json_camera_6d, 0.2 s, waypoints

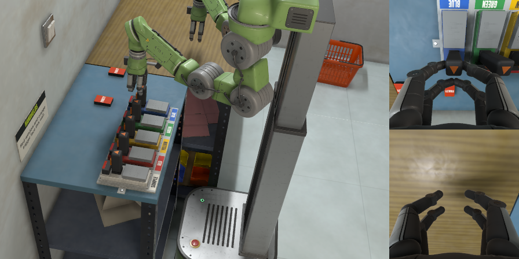R 9 -422 2165, -9 74 67, -13 65 -74, 41, tips 19 -29 146, 18 28 147, -18 28 147, -18 -28 146. L -215 -153 1809, -9 74 67, -16 66 -74, 22, tips 18 19 145, 18 -20 146, -18 -5 141, -18 5 141. Base. Camera 1226, 9 -74 -67
{"right": {"position": [0.009, -0.422, 2.165], "rotation": [0.987, 0.154, -0.041, -0.133, 0.654, -0.744], "gripper": 0.041, "thumb": [0.019, -0.029, 0.146], "index": [0.018, 0.028, 0.147], "middle": [-0.018, 0.028, 0.147], "ring": [-0.018, -0.028, 0.146]}, "left": {"position": [-0.215, -0.153, 1.809], "rotation": [0.984, 0.170, -0.060, -0.159, 0.655, -0.739], "gripper": 0.022, "thumb": [0.018, 0.019, 0.145], "index": [0.018, -0.020, 0.146], "middle": [-0.018, -0.005, 0.141], "ring": [-0.018, 0.005, 0.141]}, "base": [0.000, 0.000, 0.000]}

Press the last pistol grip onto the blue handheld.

{"right": {"position": [0.008, -0.422, 2.164], "rotation": [0.987, 0.157, -0.044, -0.138, 0.659, -0.739], "gripper": 0.041, "thumb": [0.019, -0.028, 0.146], "index": [0.018, 0.028, 0.147], "middle": [-0.018, 0.028, 0.147], "ring": [-0.018, -0.028, 0.146]}, "left": {"position": [-0.215, -0.150, 1.812], "rotation": [0.983, 0.172, -0.064, -0.163, 0.653, -0.739], "gripper": 0.023, "thumb": [0.018, 0.020, 0.146], "index": [0.018, -0.021, 0.146], "middle": [-0.018, -0.006, 0.141], "ring": [-0.018, 0.006, 0.141]}, "base": [0.000, 0.000, 0.000]}
